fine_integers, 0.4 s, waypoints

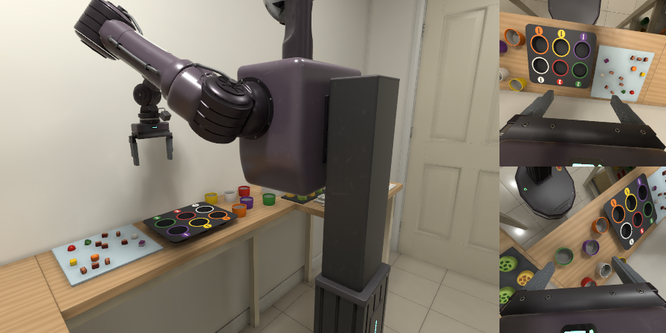R 401 -321 174, 11 40 -91, 52 76 40, 110. L 532 126 265, 0 0 -100, 0 100 0, 110. Base. Camera -316 565 442, 66 -71 -23, -74 -68 -2
40078,-32118,17422,-8661,-29369,-6725,11000,53217,12552,26463,-1,-31405,-36,11000,0,0,0

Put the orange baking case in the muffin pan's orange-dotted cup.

40924,-17303,11969,-2374,-30428,-3386,11000,53242,12585,26453,0,-31405,-35,11000,-1,-1,-5
